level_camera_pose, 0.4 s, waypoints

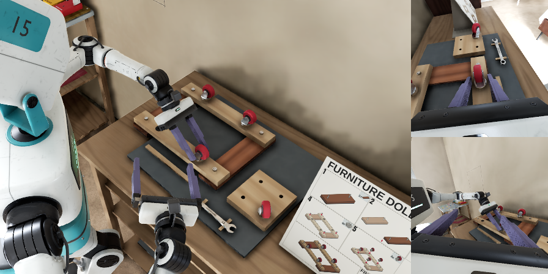R -100 821 673, -15 7 99, 95 29 12, 128. L -14 994 876, 50 71 -50, -71 0 -71, 48. Base. Camera 1076, 1 73 69, 100 -1 0
R475705418485507599595529512128 L496748469550571450429500429048 B500500500

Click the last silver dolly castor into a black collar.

L494729480552572454434500425048
